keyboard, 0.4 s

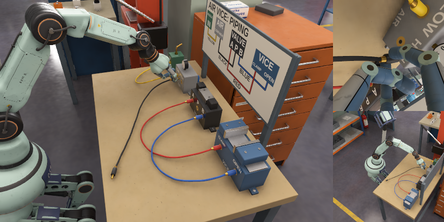R 33 627 976, 56 81 16, 78 -59 23, 21, tips 0 28 102, 12 2 142, -14 3 143. Base. Camera 711, 0 64 76, 100 -1 0

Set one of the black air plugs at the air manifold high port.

> f22 w11 i1 e1 l1 x15
